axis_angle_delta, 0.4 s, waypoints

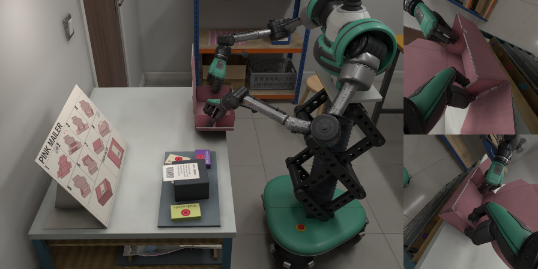R 514 -114 58, 30 -6 -95, 5 100 -5, 8, tips 17 37 123, 23 61 124, 6 60 123, -11 43 56, -22 42 51. L 539 107 26, 50 10 -86, -19 98 1, 0, tips 11 -37 124, 24 -48 125, 7 -49 122, -10 -43 56, -22 -42 51. Base. Camera 575 1402 901, 0 -81 -58, -100 0 0

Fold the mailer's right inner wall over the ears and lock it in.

right rotation: 0.92 -0.38 -0.11 6.1; gripper: 0.0; thumb: 0.5 3.0 -1.6; index: -0.2 -1.3 -0.5; middle: -0.1 -1.2 -0.5; ring: 0.1 -0.1 0.1; little: 0.0 0.0 0.0
left position: 0.1 -0.1 -0.3; rotation: -0.05 1.00 -0.05 0.5; thumb: 0.5 -3.7 -1.9; index: -0.6 1.8 -0.9; middle: -0.3 1.2 -0.7; ring: 0.0 0.0 0.0; little: 0.1 0.0 0.0
base: 0.0 0.0 0.1
